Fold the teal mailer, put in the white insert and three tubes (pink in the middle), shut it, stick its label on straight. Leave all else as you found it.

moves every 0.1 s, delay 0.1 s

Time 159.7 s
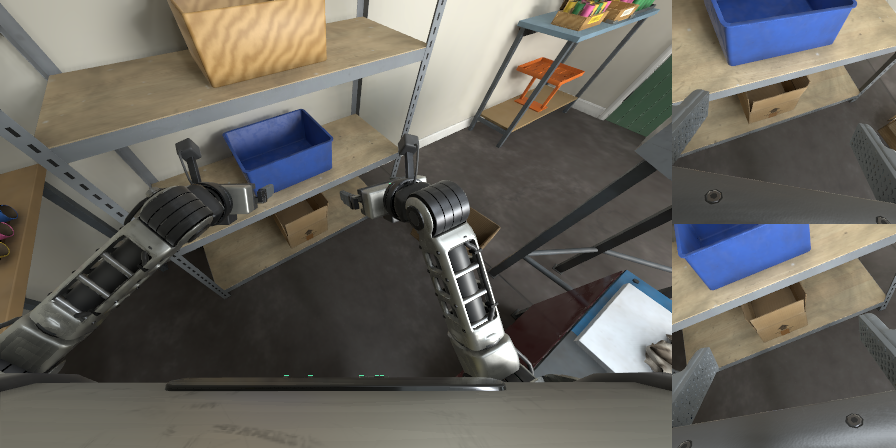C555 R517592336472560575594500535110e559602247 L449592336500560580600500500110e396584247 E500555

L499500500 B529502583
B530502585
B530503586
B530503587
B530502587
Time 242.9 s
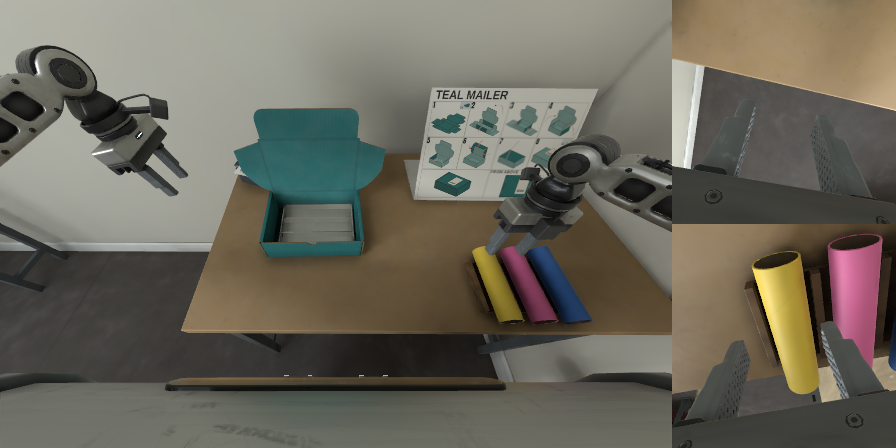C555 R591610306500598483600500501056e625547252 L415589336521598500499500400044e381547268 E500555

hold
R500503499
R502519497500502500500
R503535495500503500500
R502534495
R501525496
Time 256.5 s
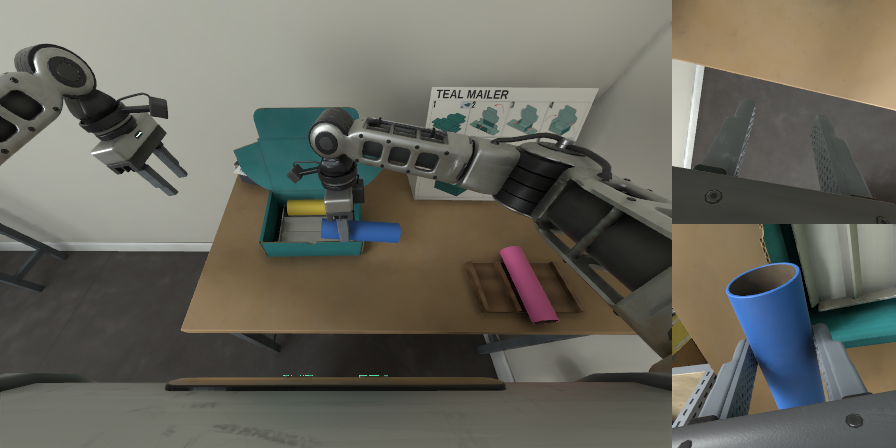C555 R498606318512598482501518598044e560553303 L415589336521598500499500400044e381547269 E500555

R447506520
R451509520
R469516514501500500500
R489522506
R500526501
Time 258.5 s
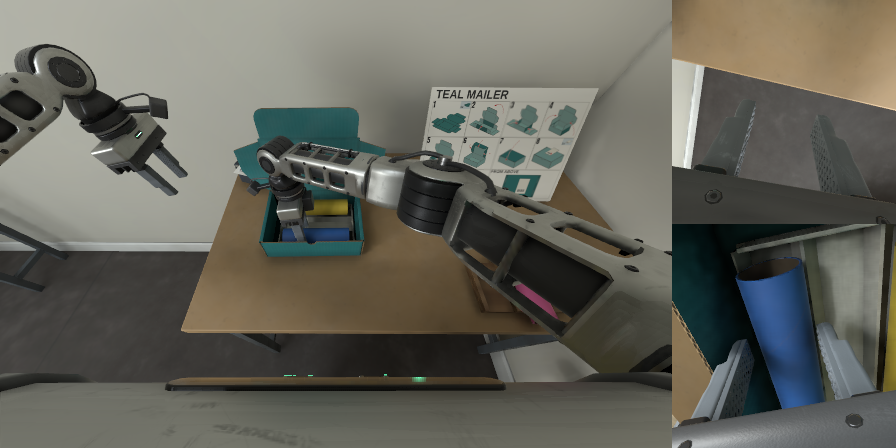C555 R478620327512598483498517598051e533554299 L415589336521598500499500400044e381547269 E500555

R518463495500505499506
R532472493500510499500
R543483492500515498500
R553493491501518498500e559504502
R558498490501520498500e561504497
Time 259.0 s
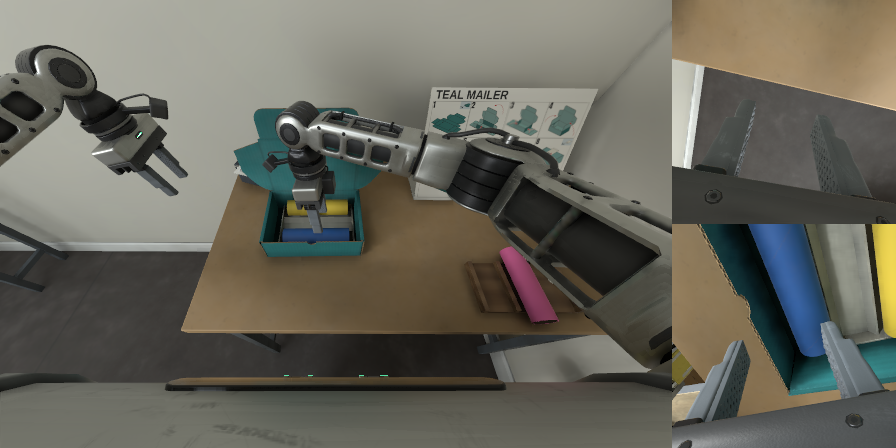C555 R496607324510598483518515597057e557553303 L415589336521598500499500400044e381547268 E500555

R561501490500521497500
R561501490500522497500
R560501490501522497500
R560501490501521497500
R560501491500521498500
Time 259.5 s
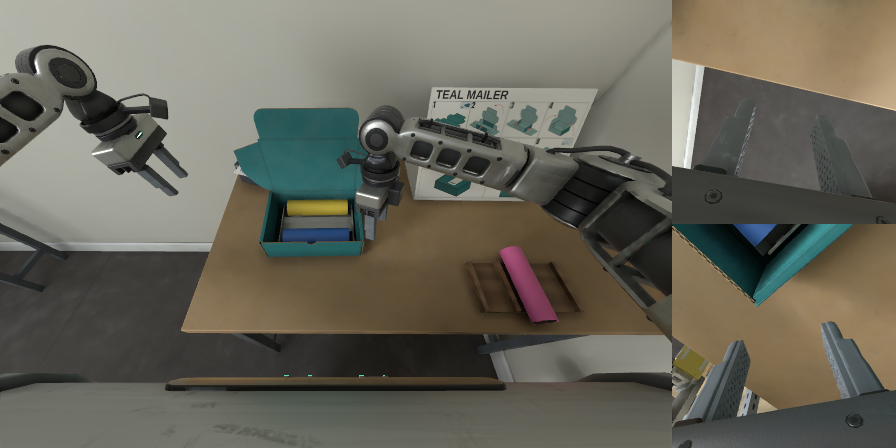C555 R529607318508598481555511583057e588555294 L415589336521598500499500400044e381547269 E500555

R560501491500521498500
R560500491501521497500e546489467
R560500491501521497500
R559500491501521497500
R559501490501521497500
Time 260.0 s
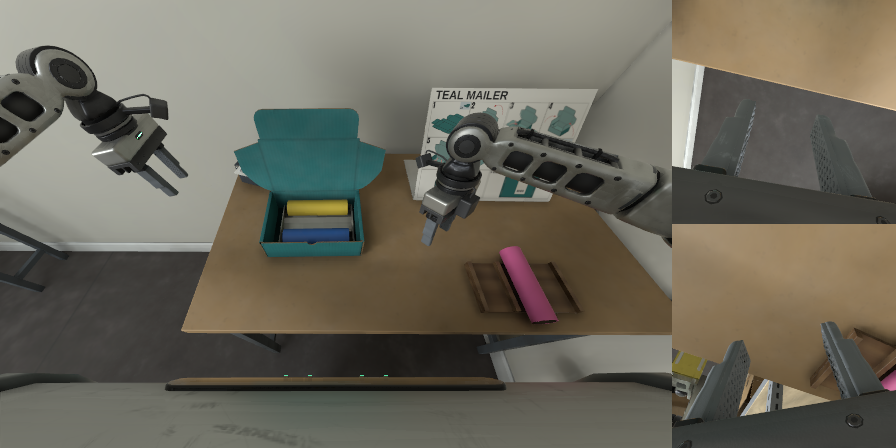C555 R561607313504598481583507555057e612550276 L415589336521598500499500400044e381548269 E500555

R560500491501521497500
R560500491501521497500
R560500491501521498500
R558500492501520498500
R553501492501518497500
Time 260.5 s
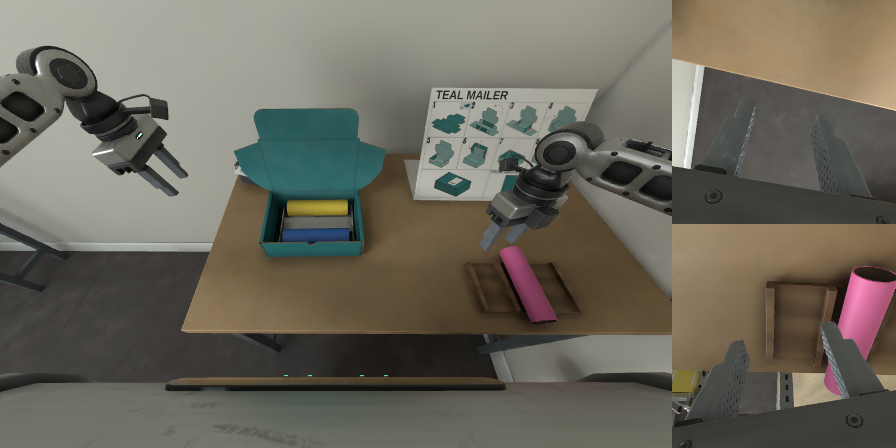C555 R593607309501598482598503519057e625541255 L415589336521598500499500400044e381548269 E500555

R546503493501516498500
R533506494500512498500
R520507496500507499500
R508505498
hold
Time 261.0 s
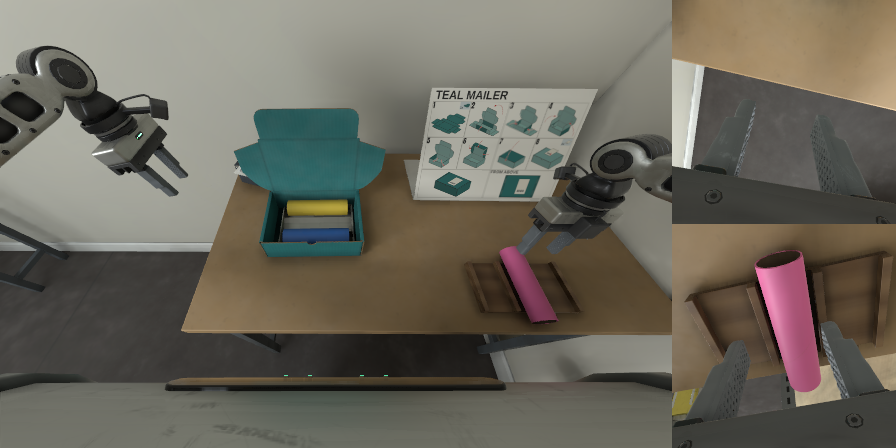C555 R609610306500598482600500500057e627538248 L415589336521598500499500400044e381548268 E500555

R500500500
hold
R500503499
R501519497500501500500
R502535495
R502535495
R501525496
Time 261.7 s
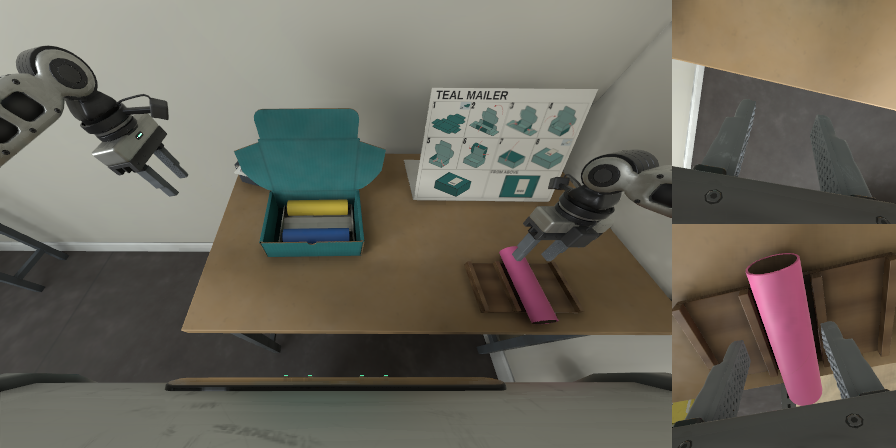C555 R609620304499598482600500499057e627541249 L415589336521598500499500400044e381548268 E500555

R500520497
R500518497
R500512497
hold
hold
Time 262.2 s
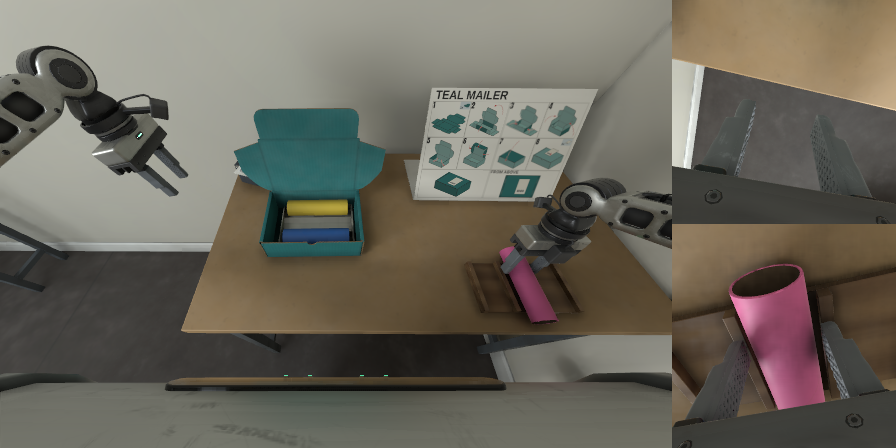C555 R609628303500598482600500499057e626543250 L415589336521598500499500400044e381548268 E500555

R500499500500500500483
hold
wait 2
R500500500500500500493
R500500500500500500504
R500498500
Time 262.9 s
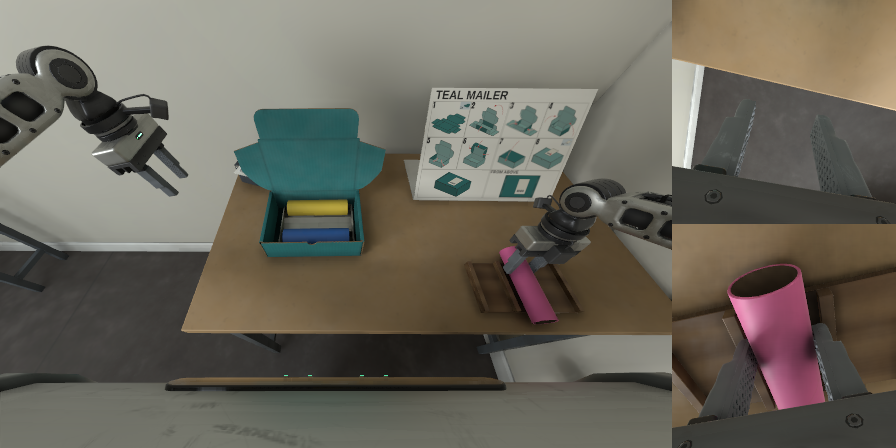C555 R609628303500598482600500499044e626543250 L415589336521598500499500400044e381548269 E500555

R500490500
R500480501
R496468501
R493461500
R495473499
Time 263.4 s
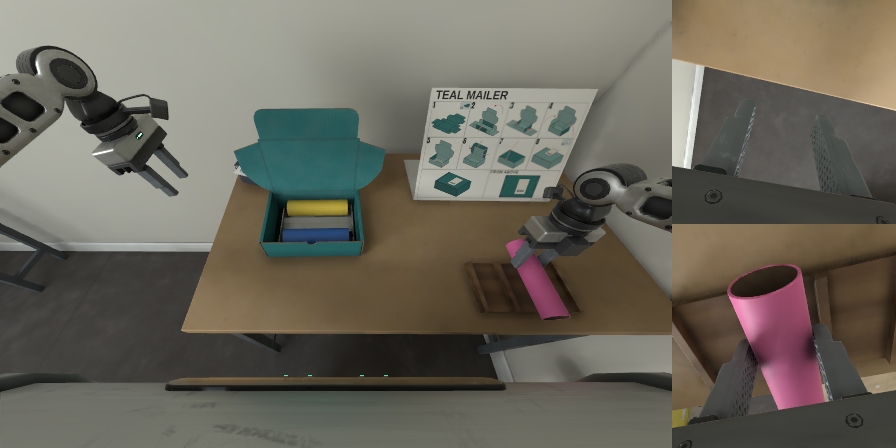C555 R608616303500598483600500499044e628538247 L415589336521598500499500400044e381548268 E500555

R498490499
hold
hold
R474498507501489501500
R449495513502478501500e493511524
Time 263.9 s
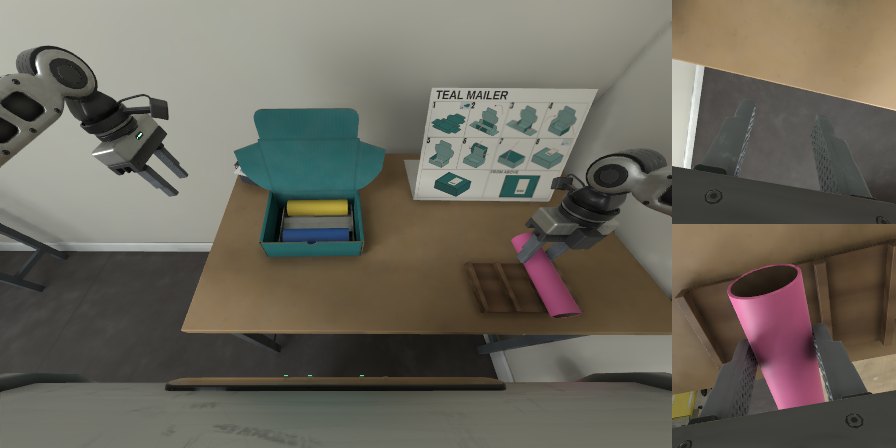C555 R603613304500599483600501505044e627539248 L414589336521598500499500400044e381548269 E500555

R438494515502473501500e489514532
R438494515502474502500e486516534
R438494514502474503500e482516537
R439493515502474503500e477517539
R439493515502473502500e472516541
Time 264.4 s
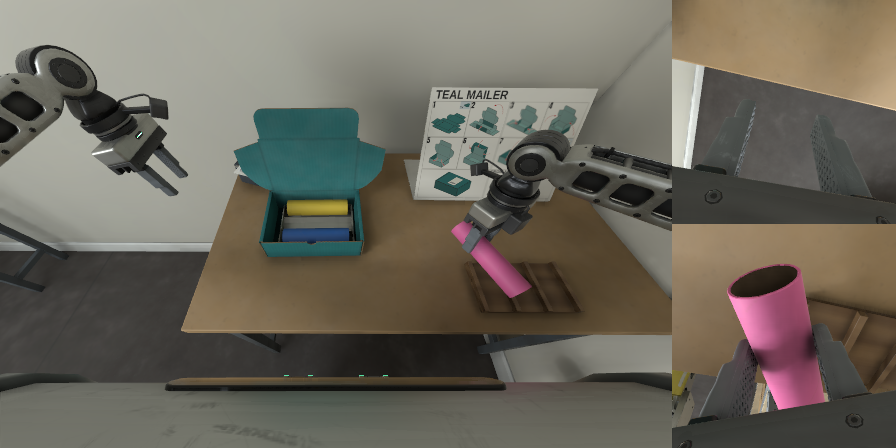C555 R570609312504599488585503552044e619547267 L415589336521598500499500400044e381547269 E500555

R438494514502473502500
R438494514502474502500
R439494515502474503500
R439494515502474503500
R438494515502474502500
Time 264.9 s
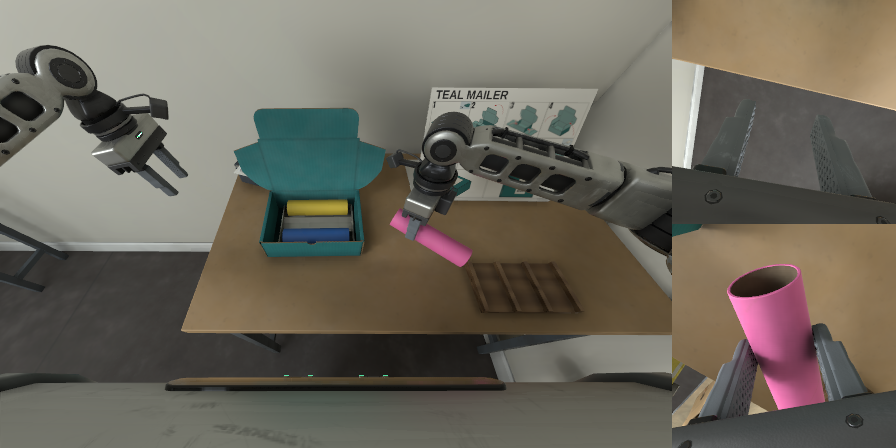C555 R537606320504600494550503587044e598553288 L415589336521598500499500400044e381547269 E500555

R438493515502474502500
R438493515502474503500e450495527
R439495515502476503500
R440497516502480502500
R442501517502486501500
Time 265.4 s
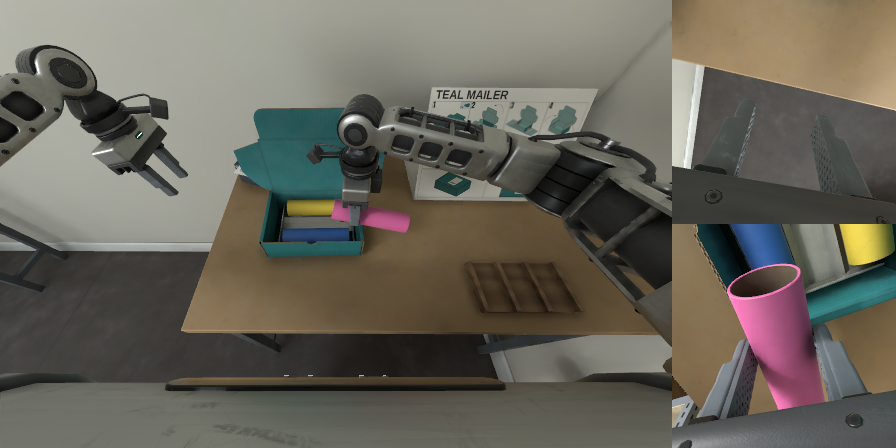C555 R504603328503600498507501600044e570551302 L415589336521598500499500400044e381547269 E500555

R444504518501492501500
R446506520501496501500
R451509519
R470516513
R490523506
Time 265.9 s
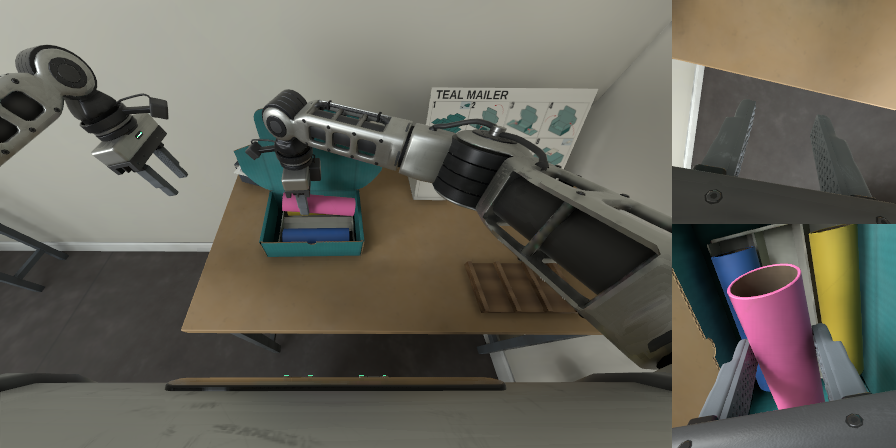C555 R479607337503600500498500600044e541550303 L415589336521598500499500400044e382547269 E500555

R501527503
R501526502
R501522501
R501517501
R500515501
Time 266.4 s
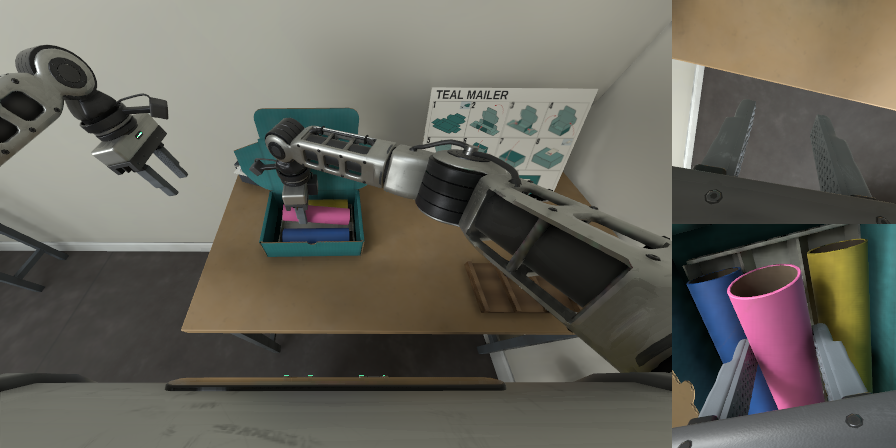C555 R479620338502600500499500600044e539556300 L415589336521598500499500400044e381547269 E500555

R500513501500500500510
R500508500500500500507
hold
hold
hold
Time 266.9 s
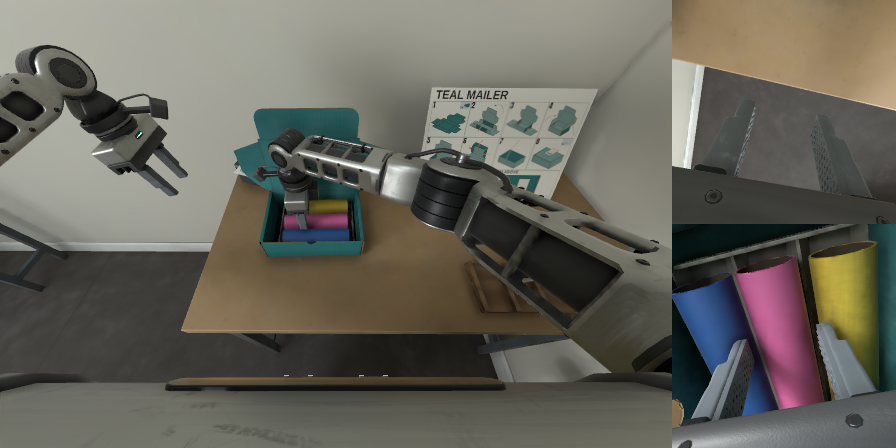C555 R479623338502600500499500600050e538557299 L415589336521598500499500400044e381547269 E500555

hold
R500484500e504490505
R501467499
R509456497500500501500
R519455495500500502494
R530458496500500505500
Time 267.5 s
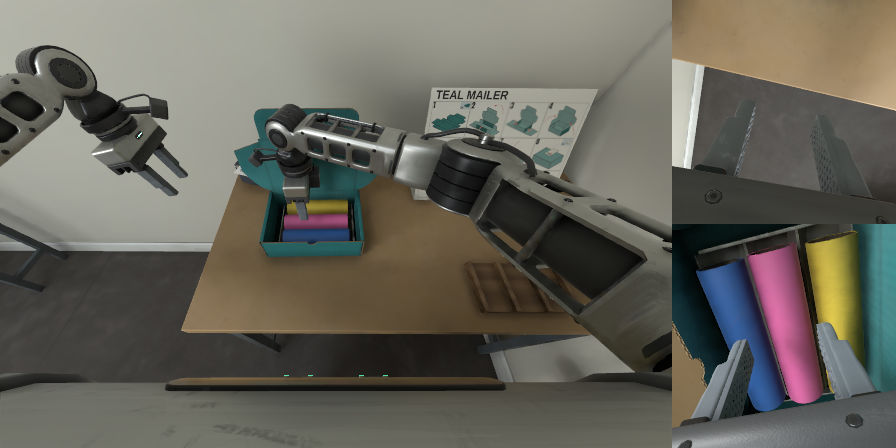C555 R482607337500600500499500600045e547551303 L415589336521598500499500400044e381547269 E500555

R538463499500500507500
R546468502500500508500
R551470504500500509500e560492494 L502498502
R550472507500500509500 L515490510
R547472511500500508500 L529481519501500500500
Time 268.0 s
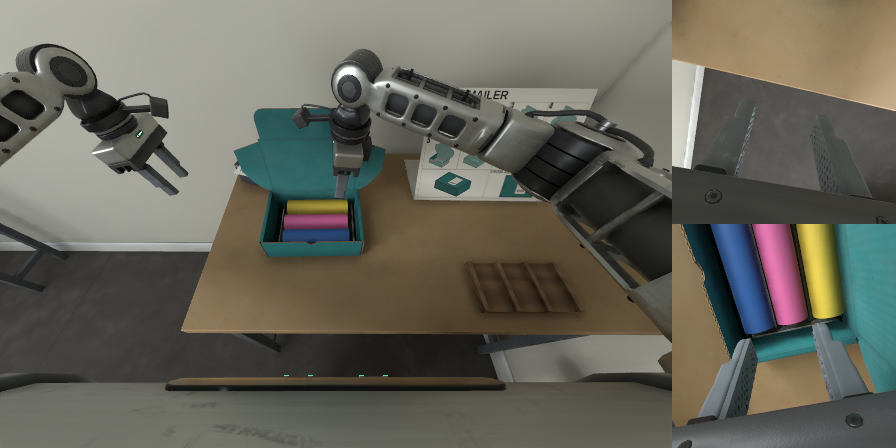C555 R506589338485599501499498600045e577546302 L417587338521598500499500400044e383548271 E500555

R542474517500500506500 L537477523501499500500
R536475523500500503500 L537476524
R529479527 L535480524
R523484529 L533485523501500500500
R516493528 L530494523
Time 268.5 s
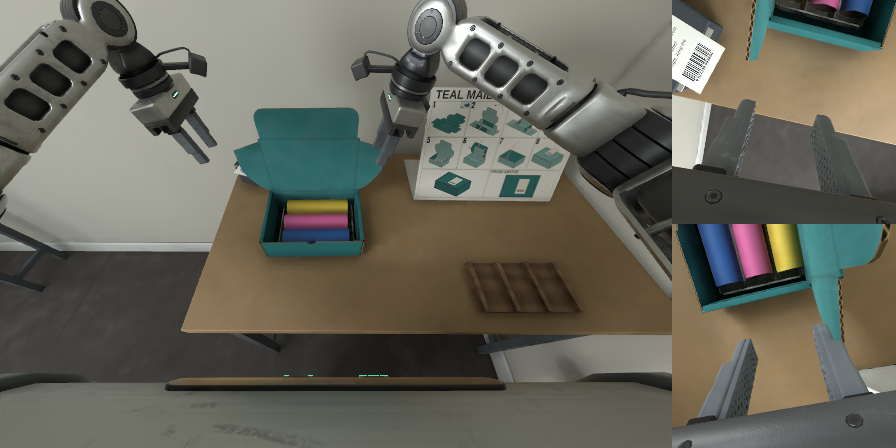C555 R525577350479598501499498600045e585541300 L436576350521598501500501400044e396546287 E500555

R509501524500500500500 L526500522
R503503515 L515503514
hold
hold
hold
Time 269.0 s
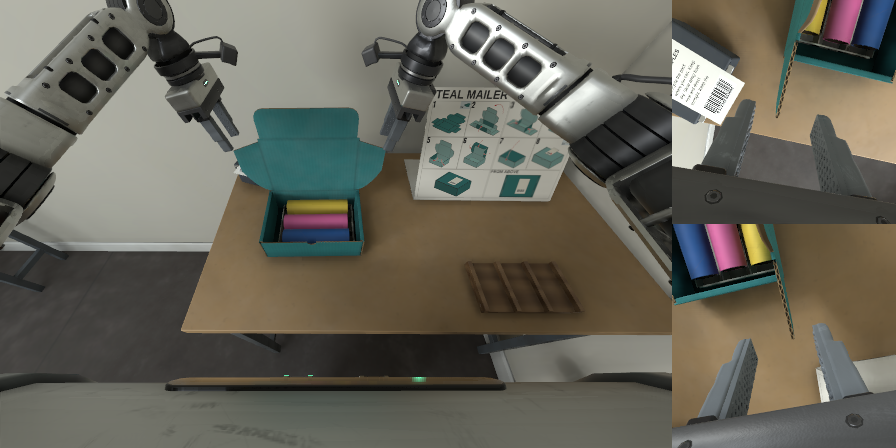C555 R527577357479598501499498600045e582539301 L443576356521598502500502400044e403545293 E500555

hold
hold
R497514500 L503514500500499500500e499504498
R494528500 L506527500e499509496
R493531501 L506531500
R494523501500500500460 L504524500500500500460
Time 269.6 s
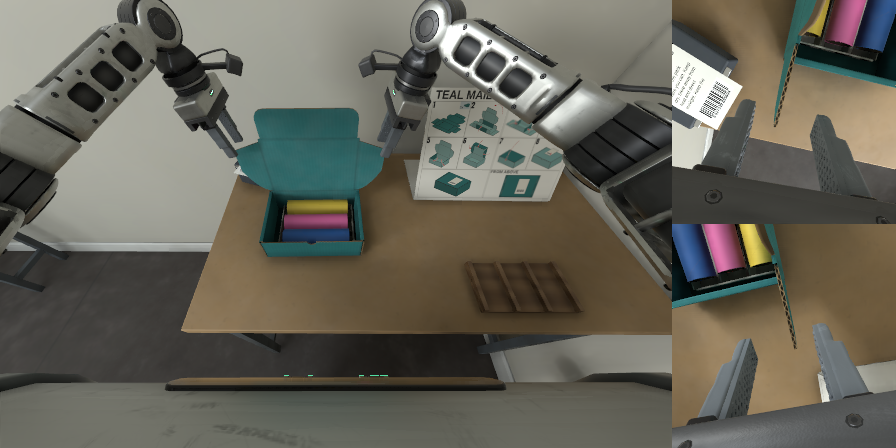C555 R525585357480598501499498600045e581544301 L444584356521598502501502400044e403548292 E500555

R497513500500500500460 L503513500500500500460
R499505500500500500460 L501504500500500500473
R500500500500500500485
hold
hold
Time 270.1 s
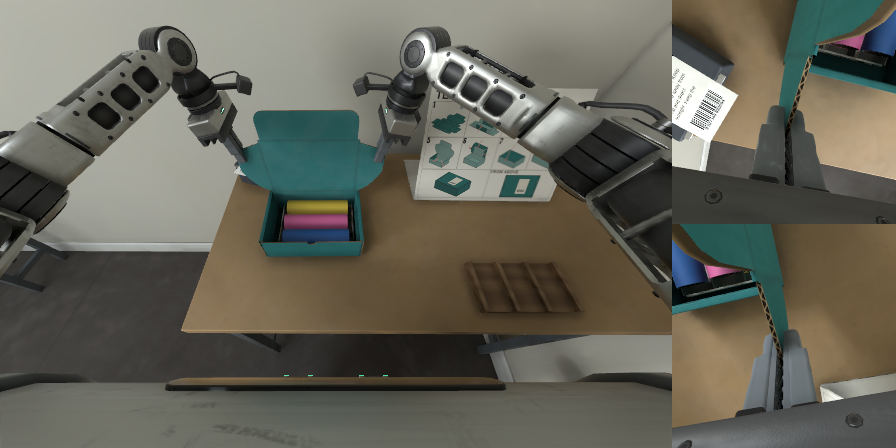C555 R524589357480598501499499600003e581545301 L445588356521598502501502400003e403550292 E500555

R500500499500501500500 L500501499500498500500
R500500496500509500500 L500501496500490500500
R499500493501520500500 L501501493500481500500
R497500489501529501500e513503494 L503501489500472500500
R496500487500535501500e512503494 L504501487499465500500
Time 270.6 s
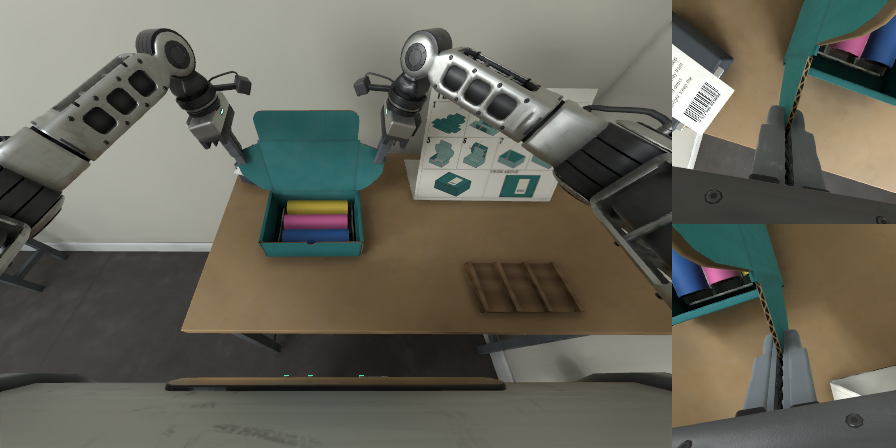C555 R524589355480598506519498598003e584546299 L446588354520598507520502402003e400552288 E500555

R493500486500538501500e507504496 L507501486499461500500
R491500487500539501500 L509501487499460500500
R489500489500540501500 L511501488499460500500
R487500490500540501500 L512501490499460500500
R486500491501540501500 L514501491499460499500
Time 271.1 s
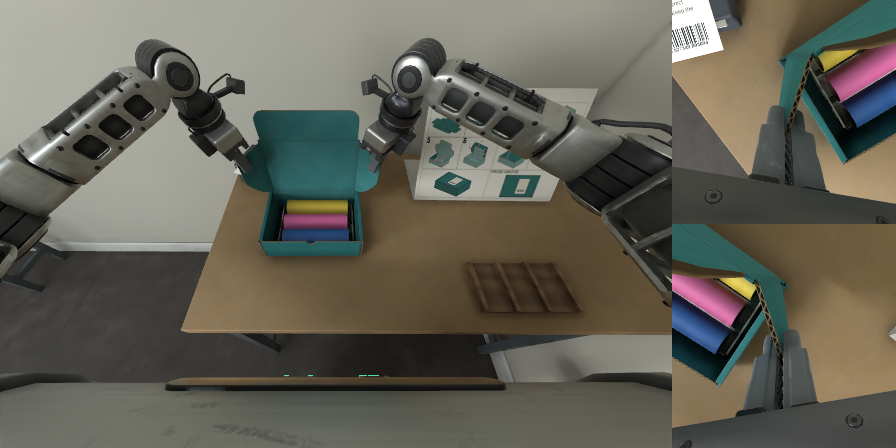C555 R520589348487598518578499562003e585549298 L450589348512597520580502440003e398556285 E500555

R485501492502540501500 L514502491500460499500
R486502492504537502500 L514503492503463499500
R487503492507533502500 L513504492506467498500
R490505490512524503500 L509507490510475498500
R494508487517516502500e504512494 L505510487516484498500
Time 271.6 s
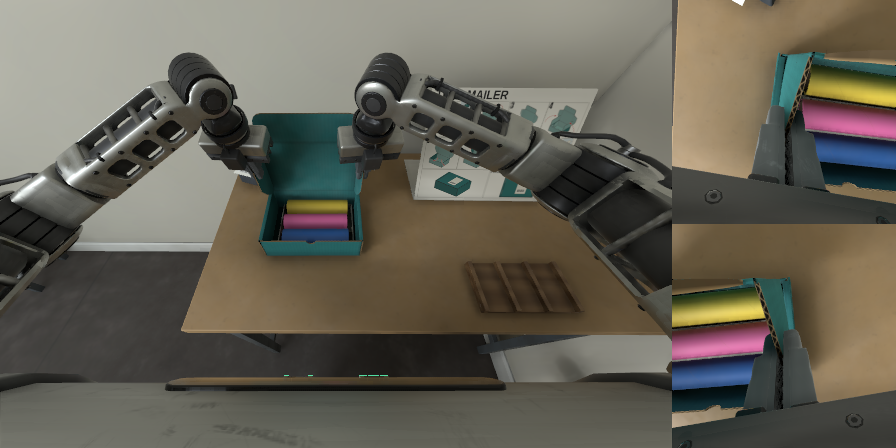C555 R513590343500595530600500501003e578554299 L457590343499595531600500502003e402562285 E500555

R498512484523508501500e511513491 L502514484521492499500
R500515482526503501500e513516487 L500517482525497501500
R502518483528500500500e512519485 L498519482527500502500
R501517485526499499500 L498519484526501502500
R501511490516499500500 L498513490516501502500
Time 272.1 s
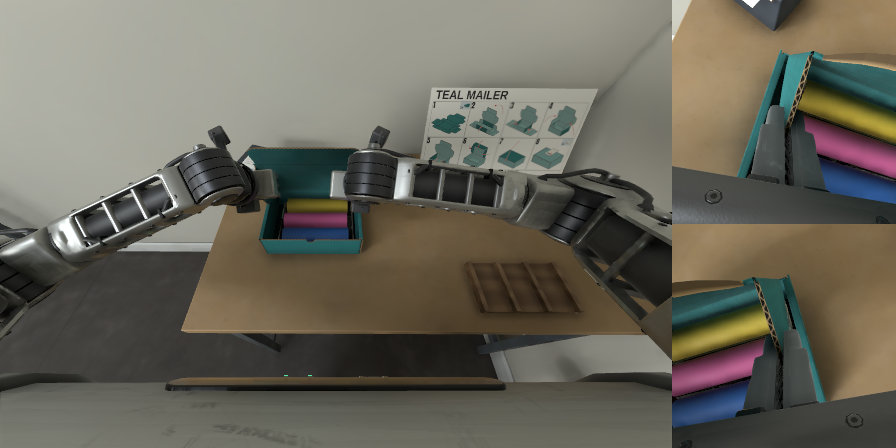C555 R512599334501573568600504493003e583563292 L459598334497572569599495509003e393570268 E500555

R501503497506500500500
L499501501
R500499501
R500499500501500500520
R501499500501499499500
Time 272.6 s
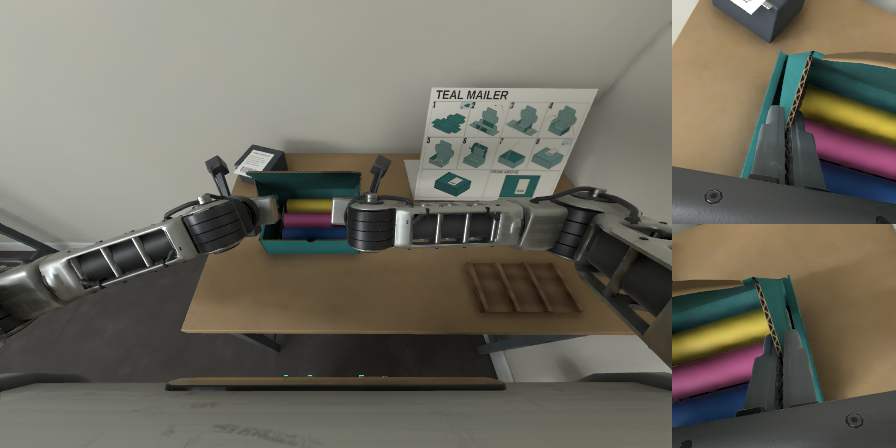C555 R512600333501566575600505494003e583565291 L458600332498566575600495507003e392571266 E500555

R502498498501497498500
R503487486500495497500
R505477474500495497517
R513477478498495501500
R524484490496494505500e540482486
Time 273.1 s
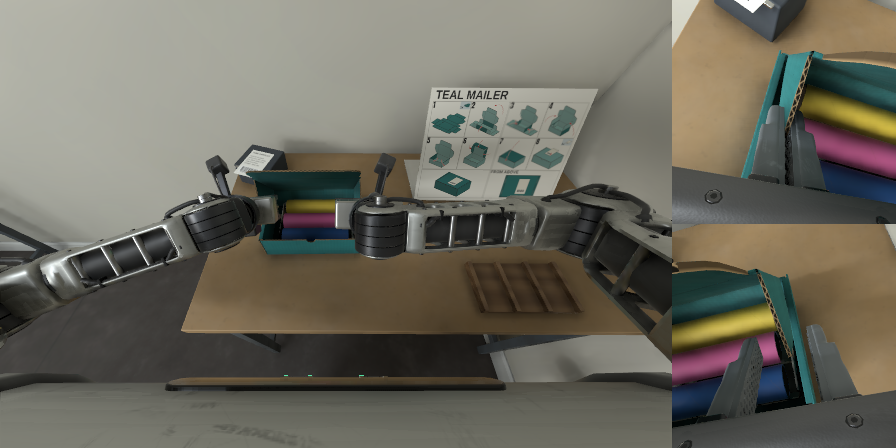C555 R514594326498566575600501502040e589562291 L458600332497566575600495508003e392571266 E500555

R533488502491490511500e561476467
R536488509488486516500e569473449
R531489511486485518500
R525490511485487519500
R519490511484490521500
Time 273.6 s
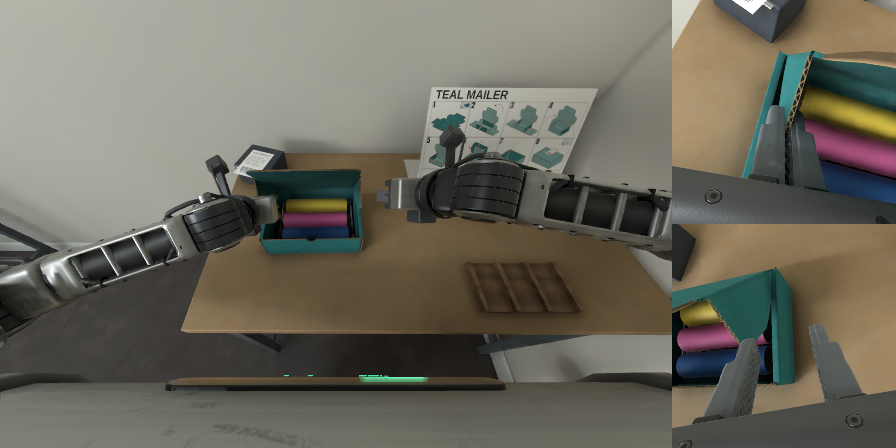C555 R530587328466575557594527520040e617547269 L458600332497566575600495508003e392571266 E500555

R511490507480494523500
R502491503476497525500e504501492
R493492499472501525500
R486494495469504525500
R483493495468505525500
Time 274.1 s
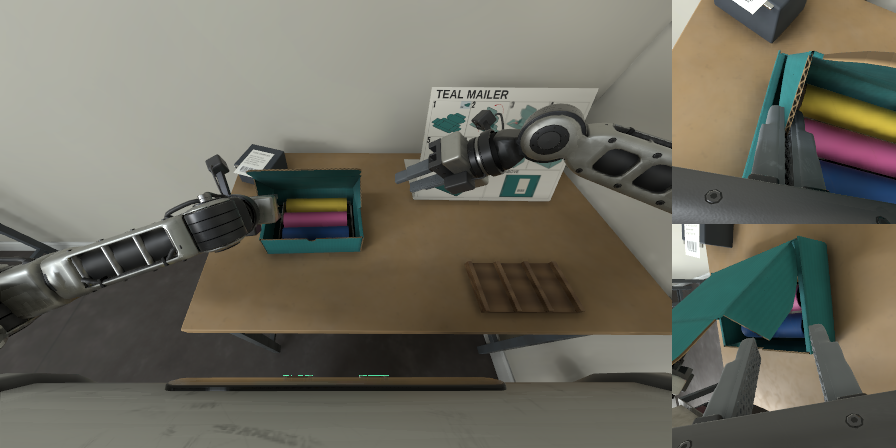C555 R533582330431569524571570503040e620546265 L458599332497566575600496508003e392571266 E500555

R484493495468505525500
R485491496468505525500
R485491496468505525500
R485490497469505525500
R486490499469505525500
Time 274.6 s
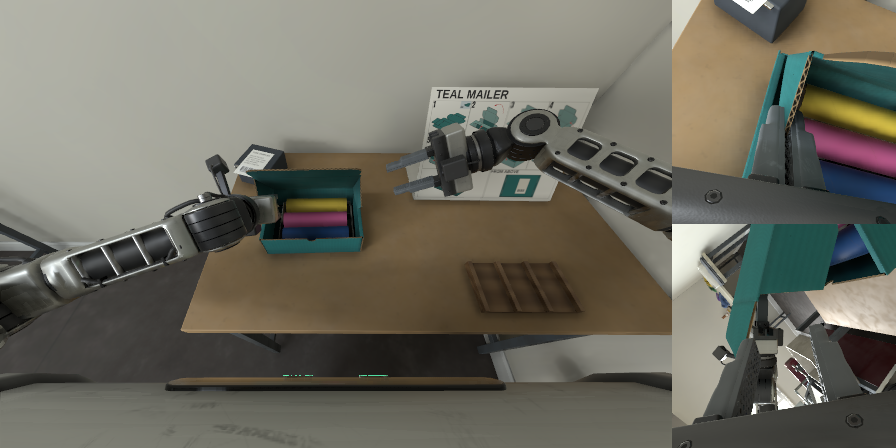C555 R525578328407537500532581450040e615556268 L458599332497566575600496508003e392571266 E500555

R487489500469505525500e487527497
R487490500471505523500e483535493
R481494500481503515500e482531495
R474498499e482522501
R471499500
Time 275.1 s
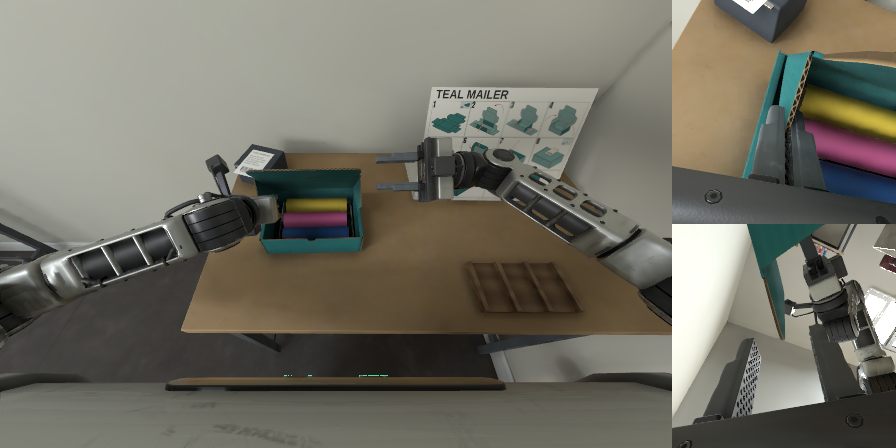C555 R516573329400500498501555417040e606570267 L458599332497566575600496508003e392571266 E500555

R473500500501500500461
R483500500
hold
hold
hold
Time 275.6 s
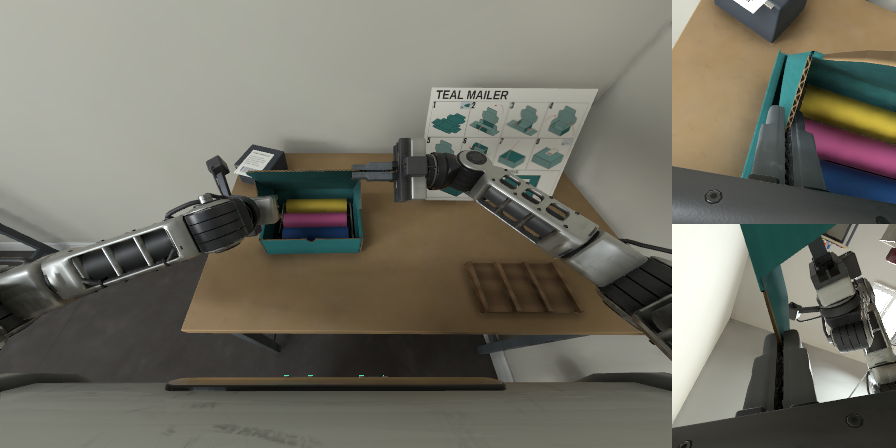C555 R507573329400499499501556417002e602573270 L458600332497566575600495508003e392571266 E500555

hold
R500501499499500499500 L499499500501502501520
L498500499501504503500
R500501499 L498505492
L499510485500501501500
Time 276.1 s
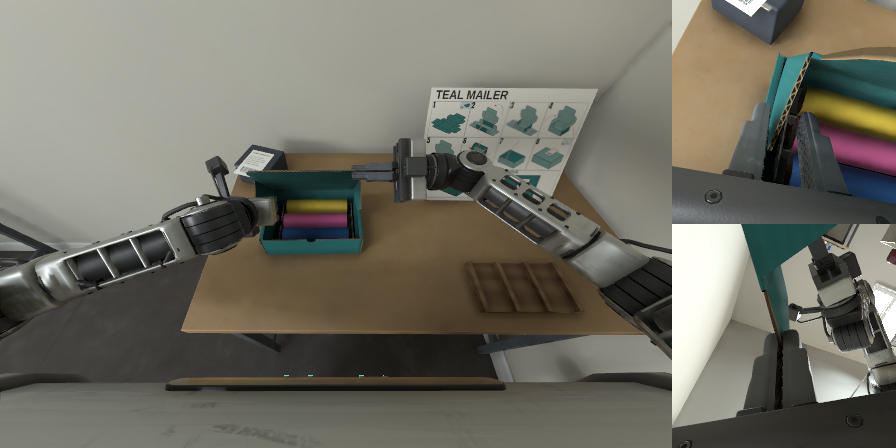C555 R507573329400500499501556417002e603573269 L458600331498565576600498504023e391570265 E500555

L500512483e496501492
L497510485
L481506494
R500501499501500500500 L464502501499501500500
R500505495509500500500 L458499504498503501500
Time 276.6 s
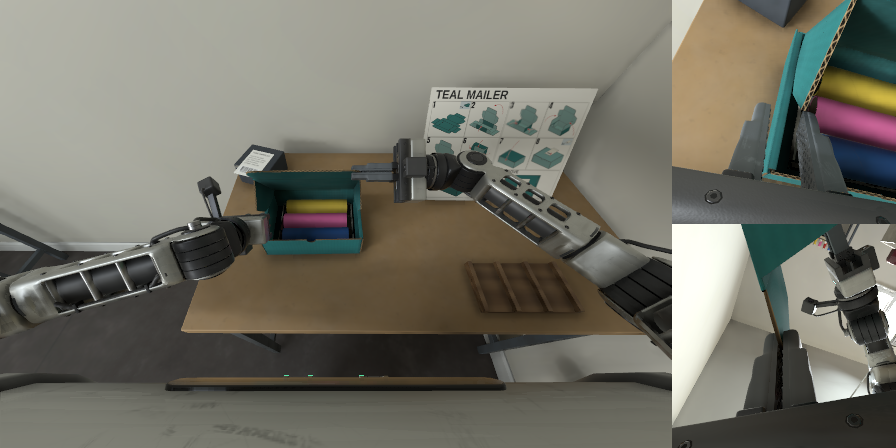C555 R507573328400499499500557418002e603573269 L450605326498566575600498504023e384565258 E500555

R500509490519499500500 L463497504497506501533
R500512487529499500500 L473494503495511503500
R500515487535499500500 L482491502492516505500
R500518487541500501500 L490489500490521506500
R500520487543500501500e494515484 L494487499488524506500
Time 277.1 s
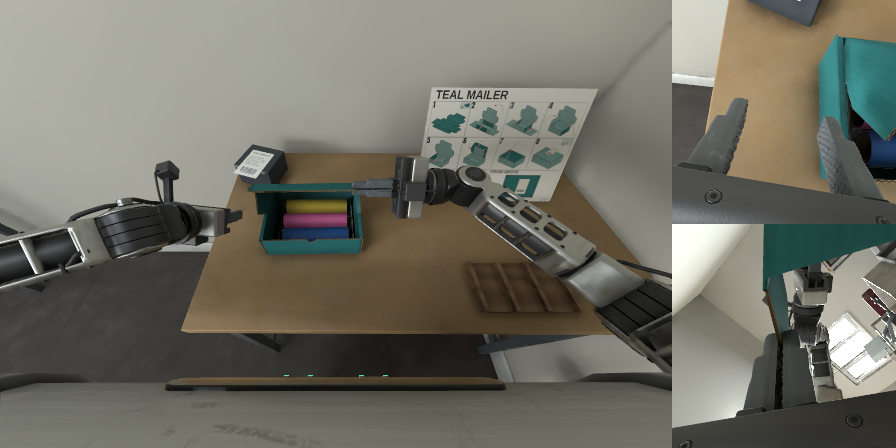C555 R507580322400499499500591458002e601579262 L437601327510574566598504479056e373546249 E500555

R500518490537500500500 L495487499488525506500
R500515494529500500500 L496487499488525506500
R500514495525500500500 L500487498489525506500
R500514495524500500500 L505487497489526506523
R500514497525500500500 L513488496491527505500
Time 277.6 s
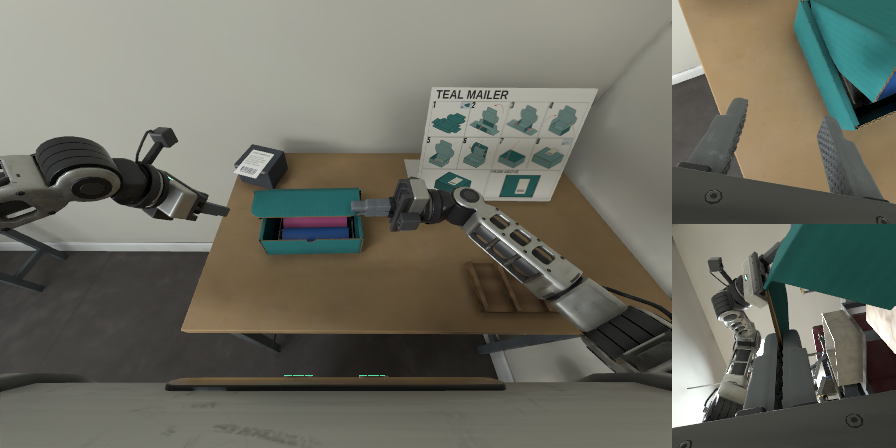C555 R507589318400500498499599511002e598585256 L436594327526588540578506437076e373540251 E500555

R500514498525500500500 L521488496493528504500
R500514498525500500500 L528489496494528503500
R500515497525500500500 L531489496495528503500e514506532
R500515499525500500500 L532488496496528502500
R500514500525500500500e493505497 L533488496496527502500
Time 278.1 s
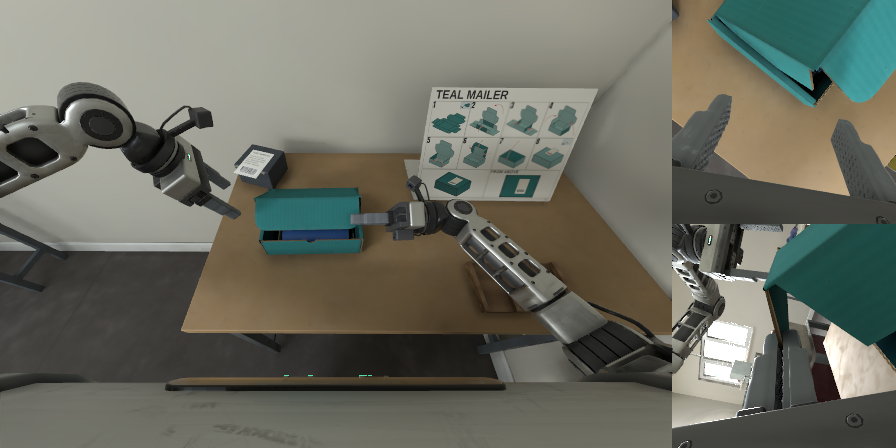C555 R507596317400500498499584554002e593590252 L450587324534593515536502407079e379544266 E500555

R500513501524500500500e493505498 L534491496496525502500
R500514501525500500500e492505498 L534493497497522501500
R500515502529500500500 L536498498498515501500
R499516503531500500500 L539503499499509501500
R499513502523501500500 L541507500499504500500
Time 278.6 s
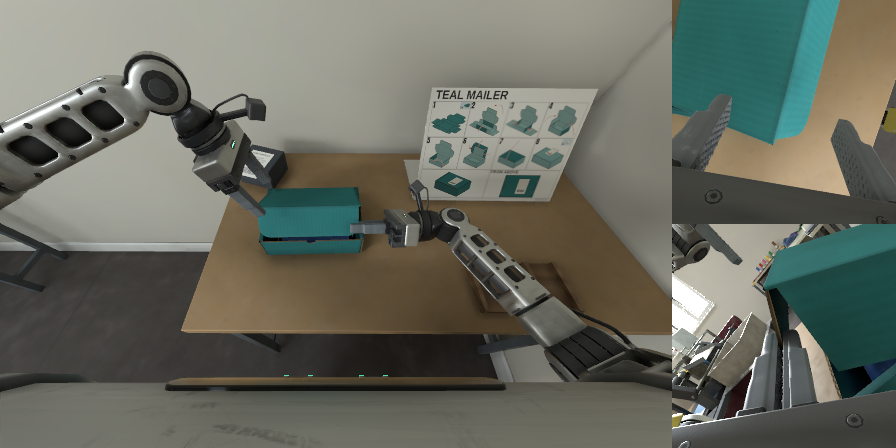C555 R507604318400500498498549587002e587593252 L469585323534594498502497400079e392547283 E500555

R500506500 L542509501
R500500496492500499500 L542509501
R500496492477500499500 L540510501500500500488
R500493490468500499500 L528514500
R500492490467500499500e516493497 L515520499
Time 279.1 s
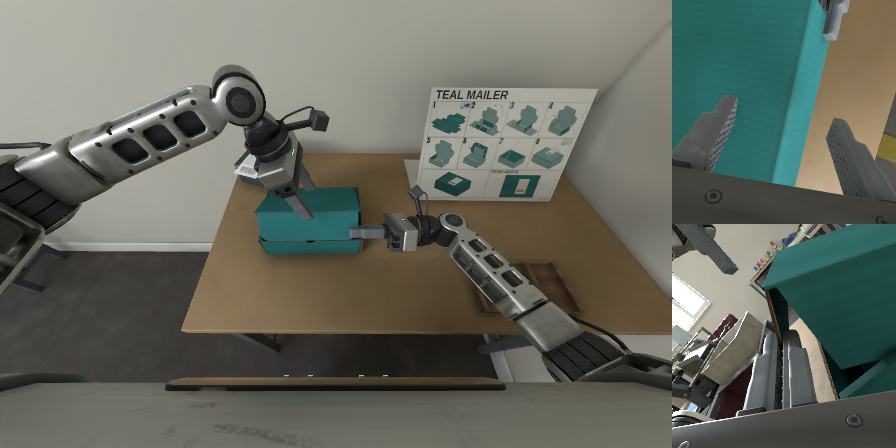C555 R507604315400500499499566575002e589593249 L489591323534594497500496400067e407552293 E500555

R500495494479499499500 L508522499
R500498497492499499500 L507520499
L504512500
hold
R500500500 L500501500
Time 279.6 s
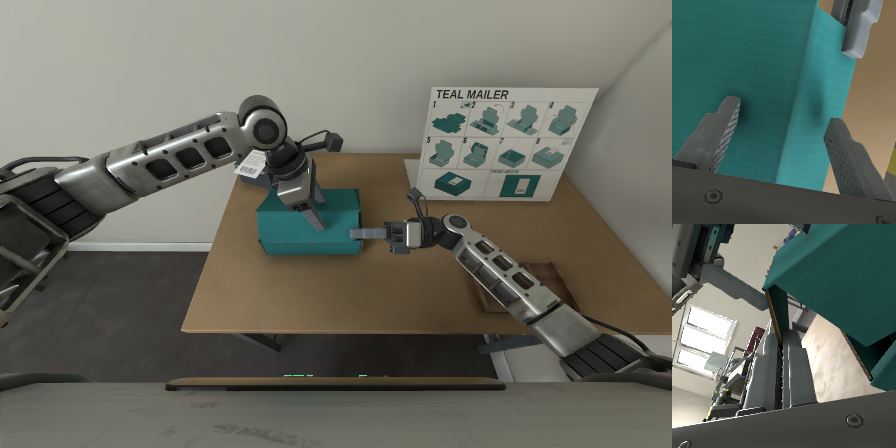C555 R507602313400500499499579561002e592591249 L492598323534594497501497400067e409556293 E500555

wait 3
R500499499499499500520
R503499499497499500500
R520499500
R535500502502500498478
R527502510513497494500
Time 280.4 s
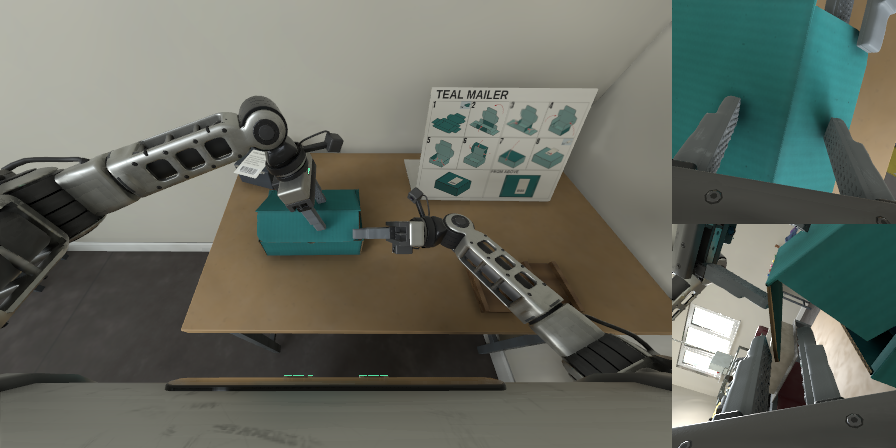C555 R513602313400500498499581559022e596589248 L492598323534594497501497400067e409556293 E500555

R511502519524494490500
R502502524530493487500
R502503524532493487500
R502503524532493487500
R502503525531494487500e499489522
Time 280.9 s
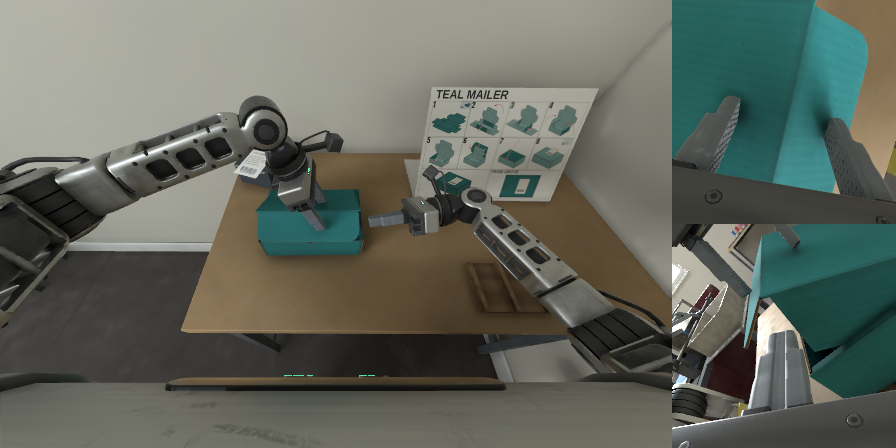C555 R518603324403522493504544590000e595585260 L492598323534594497501497400067e409556293 E500555

R501503528528494486500
R499505531523494484500
R494507536516495482500
R491510542510497480500
R487512546505499478500
